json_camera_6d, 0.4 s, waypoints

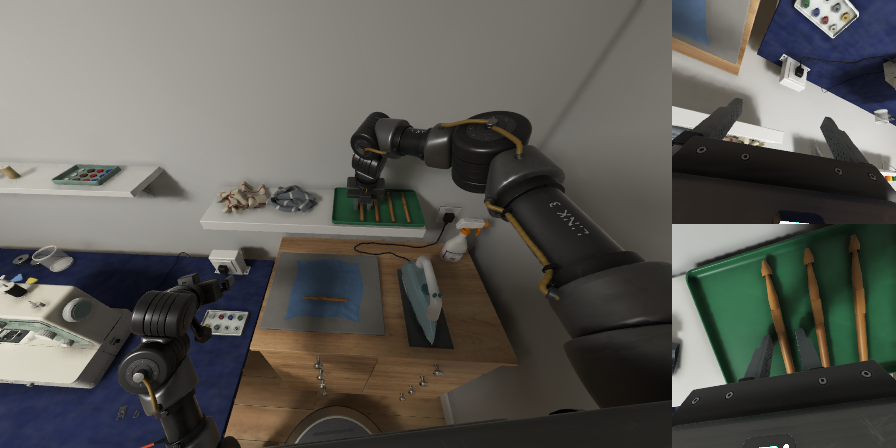R 90 -61 762, 1 50 87, 100 4 -4, 33. L -343 162 598, -21 2 98, -96 20 -21, 110. Base. Head -5 45. Camera 1646, 0 -71 -71
{"right": {"position": [0.090, -0.061, 0.762], "rotation": [0.060, -0.865, 0.498, 0.998, 0.045, -0.042], "gripper": 0.033}, "left": {"position": [-0.343, 0.162, 0.598], "rotation": [0.203, 0.979, 0.020, -0.956, 0.203, -0.213], "gripper": 0.110}, "base": [0.000, 0.000, 0.000], "head": [-0.087, 0.787]}

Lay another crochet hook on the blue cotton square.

{"right": {"position": [0.091, -0.061, 0.762], "rotation": [0.060, -0.865, 0.498, 0.998, 0.045, -0.041], "gripper": 0.025}, "left": {"position": [-0.343, 0.162, 0.598], "rotation": [0.203, 0.979, 0.020, -0.956, 0.203, -0.213], "gripper": 0.110}, "base": [0.000, 0.000, 0.000], "head": [-0.087, 0.787]}
